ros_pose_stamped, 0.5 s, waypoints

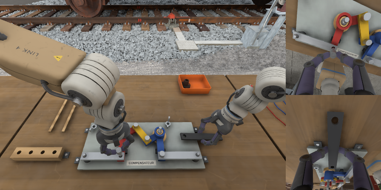R 378 -247 18, -2 32 -95, -100 -5 0, 21, tips 0 -19 145, 0 19 146. L 293 80 87, 0 0 -100, 38 -93 0, 13, tips 0 14 145, 0 -15 146. Base. Head 0 45. Camera 102 -2 540, 71 0 -71, 0 -100 0
right_pose: {position: {x: 0.3783, y: -0.2475, z: 0.0180}, orientation: {x: -0.714, y: 0.680, z: 0.120, w: 0.113}}
right_gripper: {position: 0.0215}
right_thumb: {thumb_x: 0.0000, thumb_y: -0.0193, thumb_z: 0.1451}
right_index: {index_x: 0.0000, index_y: 0.0187, index_z: 0.1459}
left_pose: {position: {x: 0.2930, y: 0.0802, z: 0.0870}, orientation: {x: -0.981, y: -0.193, z: -0.001, w: 0.001}}
left_gripper: {position: 0.0127}
left_thumb: {thumb_x: 0.0000, thumb_y: 0.0144, thumb_z: 0.1450}
left_index: {index_x: 0.0000, index_y: -0.0149, index_z: 0.1456}
base: {forward: 0.0000, left: 0.0000, turn_left: 0.000}
head: {pan: 0.002, tilt: 0.784}

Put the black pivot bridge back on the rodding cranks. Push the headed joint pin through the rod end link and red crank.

right_pose: {position: {x: 0.3788, y: -0.2451, z: 0.0250}, orientation: {x: -0.714, y: 0.680, z: 0.121, w: 0.112}}
right_gripper: {position: 0.0070}
right_thumb: {thumb_x: 0.0000, thumb_y: 0.0031, thumb_z: 0.1353}
right_index: {index_x: 0.0000, index_y: -0.0134, index_z: 0.1299}
left_pose: {position: {x: 0.2931, y: 0.0802, z: 0.0870}, orientation: {x: -0.981, y: -0.193, z: 0.000, w: 0.000}}
left_gripper: {position: 0.0000}
left_thumb: {thumb_x: 0.0000, thumb_y: -0.0068, thumb_z: 0.1343}
left_index: {index_x: 0.0000, index_y: 0.0160, index_z: 0.1286}
base: {forward: 0.0000, left: -0.0001, turn_left: 0.000}
